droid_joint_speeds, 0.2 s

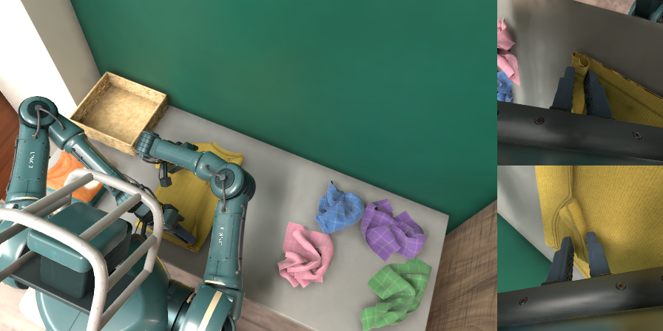R joints 101 -13 -114 74 -96 102 -125, 474 14 812, 32 -58 -75, -35 66 -66, 18. L joints 100 31 -116 139 54 -29 125, 257 -46 808, 0 -71 -71, 1 71 -71, 16. Torso joints 247. Base. Camera -36 -297 1911, 46 15 -88, 39 -92 5

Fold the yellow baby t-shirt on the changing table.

[0.00, -0.07, 0.02, -0.06, 0.02, 0.03, 0.00, 0.83, 0.07, 0.07, -0.03, 0.04, 0.08, 0.04, -0.06, 0.83, 0.000, 0.000, 0.000, 0.00]
